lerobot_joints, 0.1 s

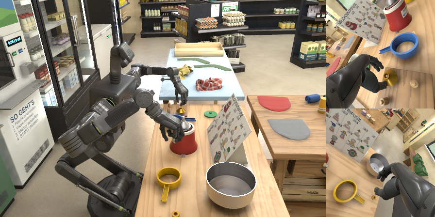R joints 146 77 -105 110 -85 81 -156, 458 -360 302, 0 0 -100, 99 17 0, 26, tips 15 26 124, 24 67 126, 6 67 125, -10 40 66, -21 39 60. L joints 125 109 -112 127 99 -62 -23, 346 380 95, 0 -1 -100, -77 64 0, 38, tips 15 -20 124, 24 -73 126, 6 -73 126, -10 -40 66, -21 -39 60. Torso joints 174. Base. Camera 678 -1235 922, -24 85 -47, 97 25 -4
{"right_j1.pos": 146.4, "right_j2.pos": 77.2, "right_j3.pos": -105.3, "right_j4.pos": 110.2, "right_j5.pos": -84.9, "right_j6.pos": 80.8, "right_j7.pos": -155.8, "right_grip.pos": 27, "right_thumb_x.pos": 15.2, "right_thumb_y.pos": 26.2, "right_thumb_z.pos": 124.1, "right_index_x.pos": 23.7, "right_index_y.pos": 67.3, "right_index_z.pos": 125.5, "right_middle_x.pos": 6.5, "right_middle_y.pos": 66.9, "right_middle_z.pos": 125.0, "right_ring_x.pos": -9.6, "right_ring_y.pos": 40.4, "right_ring_z.pos": 66.1, "right_little_x.pos": -21.0, "right_little_y.pos": 38.9, "right_little_z.pos": 59.9, "left_j1.pos": 125.2, "left_j2.pos": 108.5, "left_j3.pos": -112.1, "left_j4.pos": 126.5, "left_j5.pos": 99.1, "left_j6.pos": -61.7, "left_j7.pos": -23.5, "left_grip.pos": 40, "left_thumb_x.pos": 14.8, "left_thumb_y.pos": -20.1, "left_thumb_z.pos": 124.3, "left_index_x.pos": 23.5, "left_index_y.pos": -73.2, "left_index_z.pos": 125.6, "left_middle_x.pos": 6.3, "left_middle_y.pos": -73.4, "left_middle_z.pos": 125.5, "left_ring_x.pos": -9.8, "left_ring_y.pos": -40.0, "left_ring_z.pos": 66.4, "left_little_x.pos": -21.4, "left_little_y.pos": -39.4, "left_little_z.pos": 60.1, "t1.pos": 173.8, "forward.pos": 0.0, "left.pos": 0.0, "turn_left.pos": 0.0}

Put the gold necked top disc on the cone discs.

{"right_j1.pos": 146.4, "right_j2.pos": 77.2, "right_j3.pos": -105.3, "right_j4.pos": 110.2, "right_j5.pos": -84.9, "right_j6.pos": 80.8, "right_j7.pos": -155.8, "right_grip.pos": 27, "right_thumb_x.pos": 15.1, "right_thumb_y.pos": 25.5, "right_thumb_z.pos": 124.3, "right_index_x.pos": 23.5, "right_index_y.pos": 68.0, "right_index_z.pos": 125.4, "right_middle_x.pos": 6.5, "right_middle_y.pos": 67.0, "right_middle_z.pos": 125.0, "right_ring_x.pos": -9.7, "right_ring_y.pos": 40.5, "right_ring_z.pos": 65.8, "right_little_x.pos": -21.2, "right_little_y.pos": 39.3, "right_little_z.pos": 59.5, "left_j1.pos": 125.2, "left_j2.pos": 108.3, "left_j3.pos": -112.1, "left_j4.pos": 126.6, "left_j5.pos": 99.1, "left_j6.pos": -61.6, "left_j7.pos": -23.2, "left_grip.pos": 40, "left_thumb_x.pos": 14.9, "left_thumb_y.pos": -19.6, "left_thumb_z.pos": 124.1, "left_index_x.pos": 23.5, "left_index_y.pos": -73.2, "left_index_z.pos": 126.1, "left_middle_x.pos": 6.3, "left_middle_y.pos": -73.4, "left_middle_z.pos": 125.5, "left_ring_x.pos": -10.6, "left_ring_y.pos": -40.0, "left_ring_z.pos": 65.9, "left_little_x.pos": -21.2, "left_little_y.pos": -39.4, "left_little_z.pos": 60.2, "t1.pos": 173.8, "forward.pos": 0.0, "left.pos": 0.0, "turn_left.pos": 0.0}
